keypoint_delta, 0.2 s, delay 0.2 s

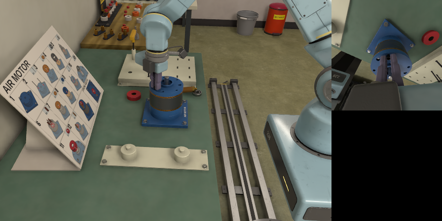R -19 460 783, 0 100 -1, -71 0 70, 8. Base. Camera 574, 1 58 81, 100 -2 0

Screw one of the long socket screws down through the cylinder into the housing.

R496501498476500502523500502 B500500500
